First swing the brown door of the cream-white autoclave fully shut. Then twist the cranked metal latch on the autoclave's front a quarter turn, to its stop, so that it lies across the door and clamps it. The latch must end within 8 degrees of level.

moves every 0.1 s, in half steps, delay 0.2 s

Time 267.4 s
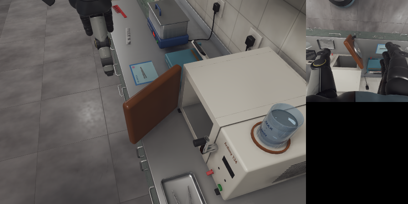C550 R465586370500600500473500596152t500408676i530590678m500590678r470590678e392478288

hold
R498502500500502498500t500503500i500497500m500497500r500497500
R498508502500504494500t500507500i500493500m500493500r500493500
R494518504499506488500t500510500i500490500m500490500r500490500
R492528503497510480500t500511500i500489500m500489500r500489500
R490538505498516474500t500509499i500490499m500490499r500490499
R487546507498518468500t500508499i500489499m500489499r500489499
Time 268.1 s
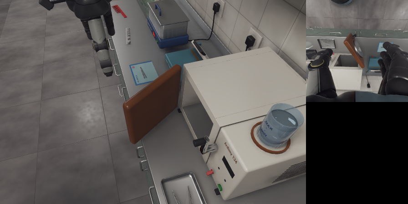C550 R464589371508600499477503597139t500417677i530580679m500580679r470580679e389477289

R487550509499520464500t500506500i500489500m500489500r500489500
R485550509497520464500t500506500i500489500m500489500r500489500
R485550509497520464500t500507500i500489500m500489500r500489500
R487552509497520464500t500508500i500489500m500489500r500489500
R487554509497520464500t500509499i500489500m500489500r500489500
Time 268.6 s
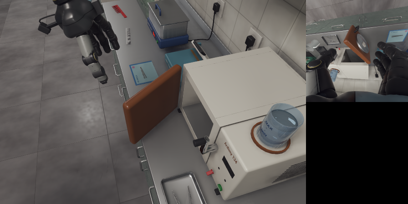C550 R461602373536593493497509600112t500427676i530563678m500563678r470563678e379477297

R485554509497520464500t500509499i500488500m500488500r500488500
R485552511497520464500t500510500i500488500m500488500r500488500
R487552509497520464500t500510500i500488500m500488500r500488500
R489552509497520462500t500511500i500488500m500488500r500488500
R489554509497520462500t500510500i500488500m500488500r500488500
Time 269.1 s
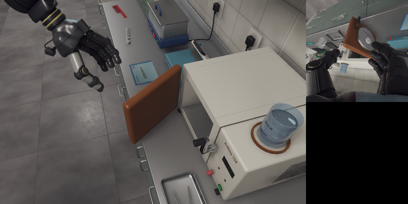C550 R459614375558580483516510598086t500438676i530548678m500548678r470548678e372481311

R487554511497520464500t500510500i500488500m500488500r500488500
R489554509497520464500t500510500i500495500m500495500r500495500
R500552506496518468500t500511500i500495500m500495500r500495500
R514552499498514472500t500512500i500497500m500497500r500497500
R535548488497510480500t500512500
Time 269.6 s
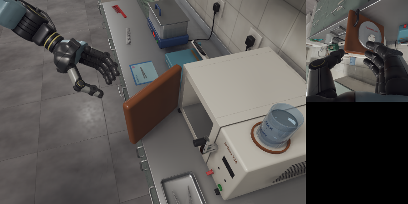C550 R457627377576558469536504593058t500452676i530533678m500533678r470533678e361497335

R554544478499506488500t500501500i500499500m500499500r500499500
R565536466500502494500t500507498i500495499m500495499r500495499
R571526455500498498500t500502500i500499500m500499500r500499500
R568516443500494500500t500505500i500501500m500501500r500501500
R565508434500492500500t500501500i500502500m500502500r500502500
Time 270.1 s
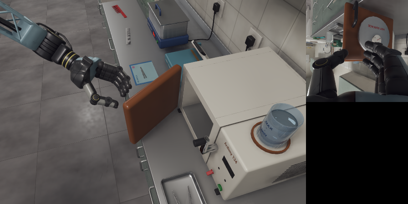C550 R471639370580547463542500591042t500464675i530529678m500529678r470529678e364513349

R565502428500490498500t500507498i500497499m500497499r500497499
R565500428500488498500t500513496i500493498m500493498r500493498
R569500431500486500500
R575500435500486500500t500498502i500503501m500503501r500503501
R580500444500488500500t500493503r500506502
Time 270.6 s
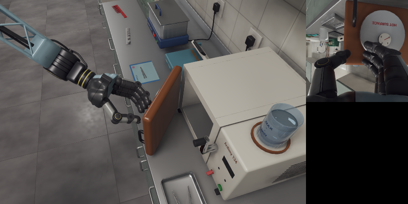C550 R488640353584546470534500594027t500474673i530525676m500525676r470525676e369513347

R582500452500488500500r500508502
R579498463500488498500
R574498471500488498500r500503501
R566500481502490500500r500500501
R559500486502492500500r500499500
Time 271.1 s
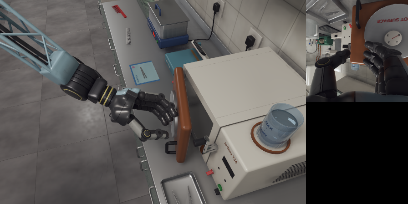C550 R508640342587545479524500597039t500468676i530530678m500530678r470532678e379516346

R551498492500494498500
R546498499500494498500r500499499
R540498505
R540498503r500505502
R540496501r500510504
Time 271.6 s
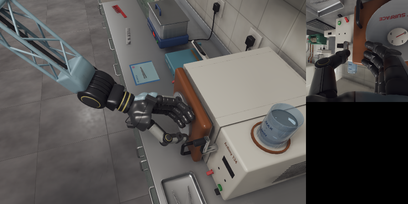C550 R519640341588545484518500598039t500468676i530530678m500530678r470523674e387518344

R534498498r500510504
R528498494
Rr500521508
R521498489500504502500r500524509
R511498487500504498500r500527509
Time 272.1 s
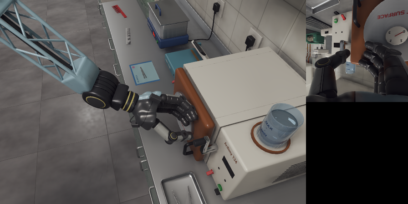C550 R522640342589544485516500599039t500468676i530530678m500530678r470516672e389519345

R493498481499502492500r500528509
R473500478497498486500r500529507e483506513
R460498473497492480500r500526505e485508513
R454496467498484476500e495512510
R463492459500478474500r500492498e512516505
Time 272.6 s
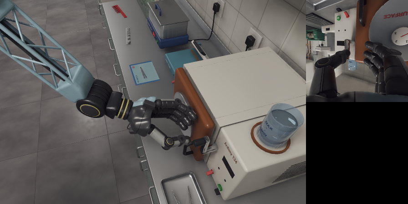C550 R517640337593534487513500599039t500468676i530530678m500530678r470545681e387520346

R479490454502472474500r500483497e530522500
R491488451502470474500r500483497e544532499
R498490448502468474500e554544500
R500488450502470476500r500496499e556550500
R499490454501474480500e554552500
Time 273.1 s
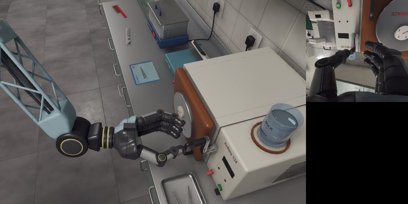C550 R512636326599512511489498599039t500468676i530530678m500530678r470532679e395526346

R498492466501480484500
R498496478501486488500
R499496488501492492500
hold
hold
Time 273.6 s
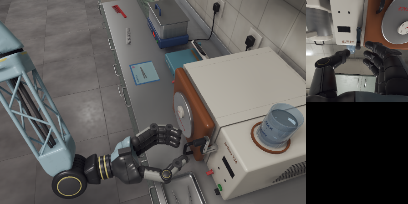C550 R512635319596500526474500596039t500468676i530530678m500530678r470531678e405536346

R502500500
R510500505
R519500509
R531500516
R541502519t500501500i500499500m500499500r500498500
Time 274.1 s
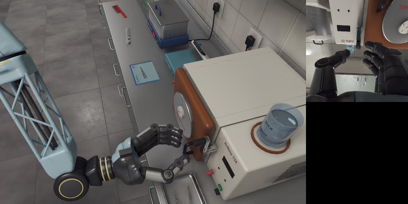C550 R514634320596500527473500596039t500468676i530530678m500530678r470531678e405536346

R545500517t500505500i500495500m500495500r500494500
R541500513t500508500i500492500m500492500r500491500e508506499
R528498508t500511500i500489500m500489500r500489500
R516500505498500500500t500503499i500499499m500499499r500498499
R508498507494500500500t500512496i500494498m500494498r500493498
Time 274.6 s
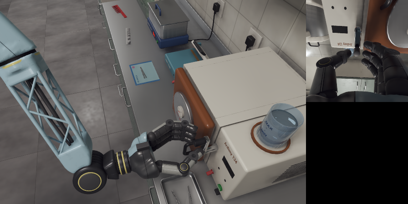C550 R524635323596500527473500596029t500472676i530525678m500525678r470525678e408537345

R501500508486500497500t500501500i500498500m500498500r500497500
R495500514476500492500t500498501
R493502520467500490500i500498501m500498501
R492504524463500489500t500510497i500498499m500498499r500497499e461532537
R492506524461500489500t500521492i500493497m500493497r500492496e457534539
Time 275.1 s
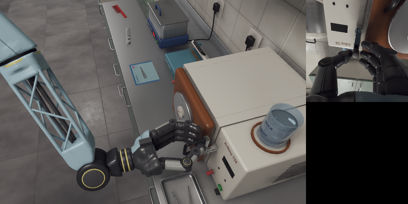C550 R524635326596500527474517595023t500473676i530519678m500519678r470519678e404541349

R494506524461500489500t500527489i500491496m500491496r500489495e457536537
R492510522461500489500t500522490m500493497r500492496
R490512521461500489500t500515495i500497500m500491498r500497500
R491514519461502489500t500510496i500501501r500501501
R493516520461502489500t500509497r500502502
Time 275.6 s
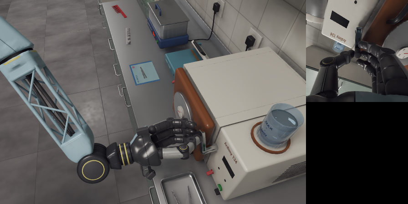C550 R523636331596500527477551583014t500482674i530511674m500520677r470509674e395550358

R493516518461500489500t500508497i500502501m500491497r500502501e458552533
R493518516463500489500t500506497i500503501m500495498r500503501
R493518516463502489500t500505498i500503501m500496499r500503501
R495520514461502487500t500504498i500503501m500495498r500503501
R495520514461500487500
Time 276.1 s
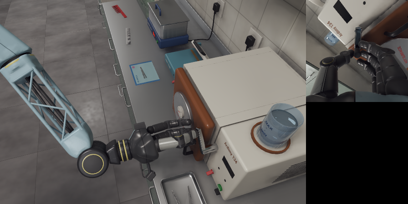C550 R522640335596500527483578561015t500480675i530514676m500519677r470512676e385561365

R495522512461500489500t500506498e460562523
R495522510461500489500t500508498
R495522508461500489500t500509497i500499500m500495499r500499500
R498524506461502489500
R498522506461502489500m500493498
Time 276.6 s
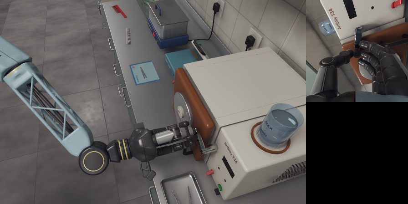C550 R521645338596500527492595530015t500480675i530515676m500518677r470513676e376576370

R498524504461500489500t500508498
R498524502461500489500t500507498m500494498e465572508
R500524500463500489500t500506498
R500520500469500490500t500505498i500501500r500501500
R500516498476500492500m500496499r500501501
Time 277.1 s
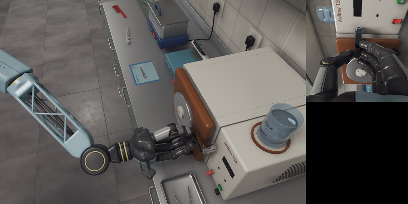C550 R521650338596500527501600496015t500480675i530514676m500518677r470513676e368593372

Ri500501501
Rt500510497m500499500
Rt500512496i500499500m500499500r500499500
hold
Rt500509498
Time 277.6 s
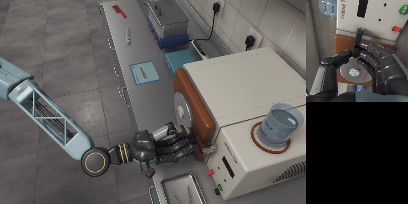C550 R521651338596499527505599486016t500476676i530516677m500516677r470514677e366598372

R500506502506500502500t500503499i500501500m500499500r500501500
R500502502512500505500t500499500m500501500
R502498502516500507500i500502501r500502500
R500494500516500505500t500499500i500502500m500502500r500502500
R494494498510500503500t500499500i500502500m500502500r500502500
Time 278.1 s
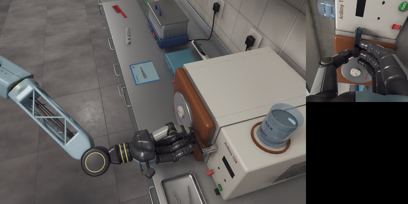C550 R521651338596499527503600491018t500475676i530515677m500516677r470514677e367596372

R486496495504500502500t500497500i500504500m500504500r500504500
R472496492504500502500t500494500i500509501m500509500r500509501e480492505
R459494487t500491500i500513501m500512501r500514501e470494506
R439492482502500500500t500489500i500514501m500513501r500516501e457494507
R425490479504500500500t500488499i500514500m500513500r500515500e447488508
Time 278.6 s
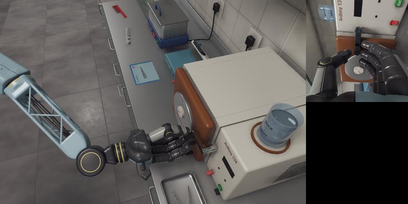C550 R515649337596500527500600499031t500470676i530524678m500525677r470522678e365591373

R413486476t500488499i500513500m500513500r500514500e439484508
R411482476t500487499i500512500m500513500r500513500e435480507
R419486476t500487500i500512500m500512500r500512500e439488506
R433486479t500489500i500511500m500511500r500511500e448492502
R453490485t500493500
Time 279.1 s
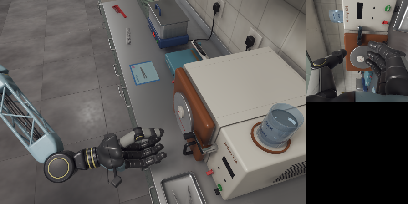C550 R496646332596500527500600500063t500455676i530541678m500542678r470541678e353587375

R470496492t500497500
R488498497
hold
hold
R500500498
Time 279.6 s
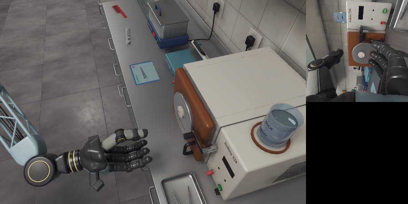C550 R487645329596500527500600500080t500447676i530550678m500550678r470550678e344585375

hold
hold
R500500500
hold
hold
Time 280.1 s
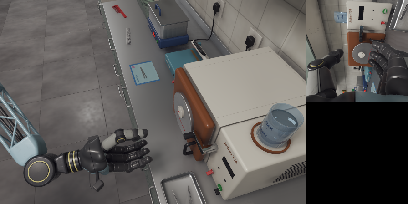C550 R487645329596500527500600500080t500447676i530550678m500550678r470550678e344586375

hold
hold
hold
hold
hold
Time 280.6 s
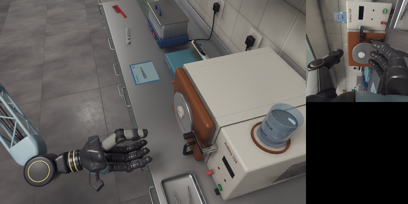C550 R487645329596500527500600500080t500447676i530550678m500550678r470550678e344586375

hold
hold
hold
hold
hold
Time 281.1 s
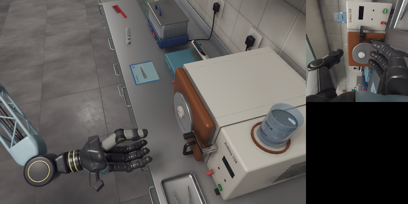C550 R487645329596500527500600500080t500447676i530550678m500550678r470550678e344586375

done
